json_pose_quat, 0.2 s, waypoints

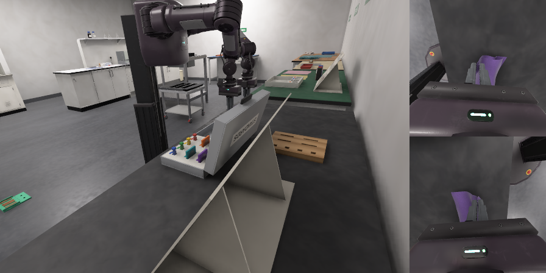R 367 -45 61, 1 0 -100, -90 43 -1, 2. L 463 158 61, 0 0 -100, 91 -43 0, 8. Base. Camera 397 -1107 388, -15 90 -42, 99 14 -5
{"right": {"position": [0.367, -0.045, 0.061], "rotation": [0.002, -0.534, 0.846, -0.003], "gripper": 0.002}, "left": {"position": [0.463, 0.158, 0.061], "rotation": [0.000, -0.844, -0.536, -0.001], "gripper": 0.008}, "base": [0.000, 0.000, 0.000]}

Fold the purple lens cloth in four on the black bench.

{"right": {"position": [0.351, -0.038, 0.037], "rotation": [0.000, -0.538, 0.843, 0.000], "gripper": 0.005}, "left": {"position": [0.448, 0.165, 0.038], "rotation": [0.001, -0.827, -0.562, 0.003], "gripper": 0.005}}
